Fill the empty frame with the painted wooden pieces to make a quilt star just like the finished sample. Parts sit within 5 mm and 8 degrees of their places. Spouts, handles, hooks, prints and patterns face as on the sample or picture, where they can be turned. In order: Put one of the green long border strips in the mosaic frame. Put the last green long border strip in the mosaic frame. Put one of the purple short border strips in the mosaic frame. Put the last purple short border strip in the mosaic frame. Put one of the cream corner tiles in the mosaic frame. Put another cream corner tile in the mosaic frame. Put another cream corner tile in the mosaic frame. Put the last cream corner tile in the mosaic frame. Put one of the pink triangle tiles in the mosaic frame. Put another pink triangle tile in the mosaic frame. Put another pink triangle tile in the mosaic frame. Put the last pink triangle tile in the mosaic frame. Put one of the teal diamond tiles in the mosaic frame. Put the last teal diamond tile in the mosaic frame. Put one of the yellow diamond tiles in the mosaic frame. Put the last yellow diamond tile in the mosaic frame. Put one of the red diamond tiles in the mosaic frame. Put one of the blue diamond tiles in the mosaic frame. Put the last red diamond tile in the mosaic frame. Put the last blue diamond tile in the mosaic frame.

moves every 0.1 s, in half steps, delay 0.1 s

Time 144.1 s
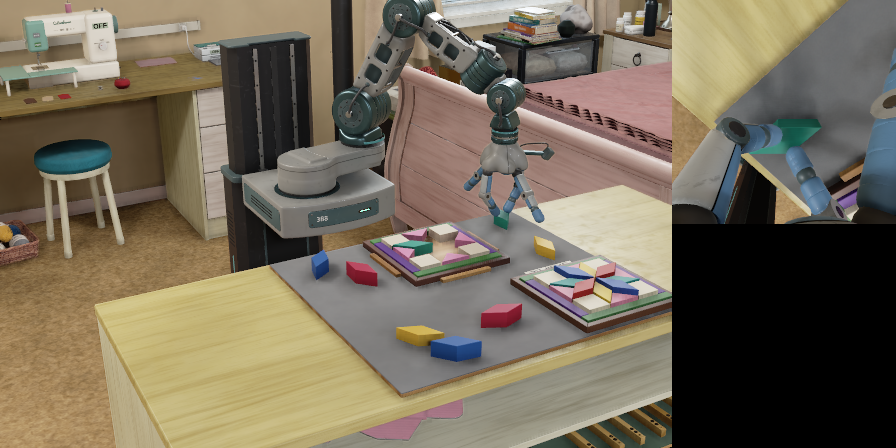C522 R592693739500600500414500449014t500484658i623500639m500517658r377500639e541587770

Ri493500506r507500506
Ri493500505r507500505
Ri493500505r507500505
Ri493500505r507500505
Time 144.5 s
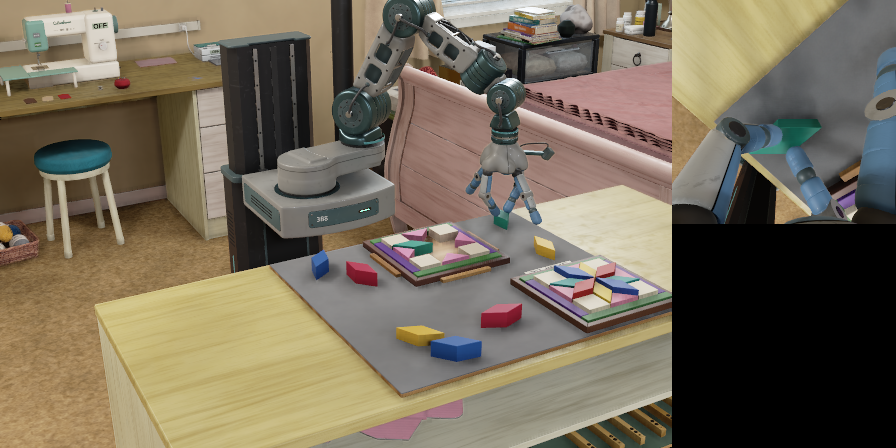C522 R592693740500600500414500449014t500484658i614500646m500517658r386500646e541587770

Ri493500505r507500505
Ri493500505r507500505
R500498500t500508496i495500503m500489494
R500490500t500507497i499500500m500491496r501500501
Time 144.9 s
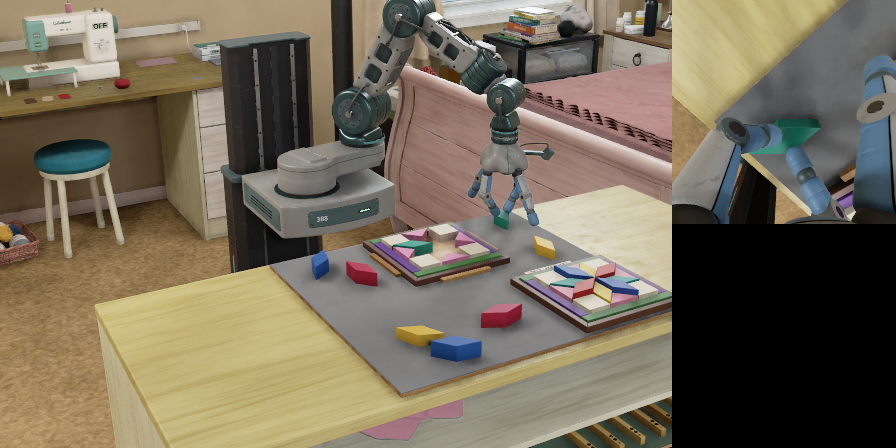C522 R592693740500600500414500449014t500484658i606500652m500517658r394500652e541587770

R500472498t500506497i503500498m500492496r496500497
R498452498t500505497i501500499r494500496
R496448494500496500500t500504498m500493497r494500496
R489458487500486500500i500500499r495500496
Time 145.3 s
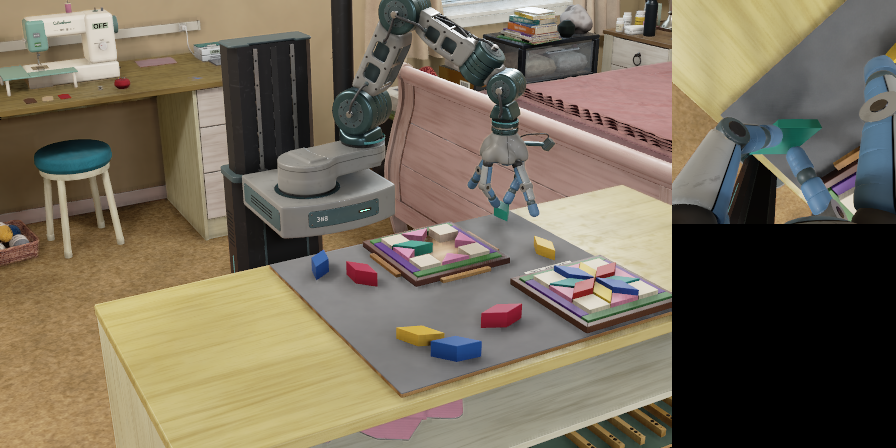C522 R592686739501600500414500449014t500484657i607500651m500517658r391500650e539585771

R478476472500470502500i500500499r496500497
R464490453500452502500i502500499m500494497
R453498440502436500500i503500499r499500499
R446500430502428500500i503500499e484498477
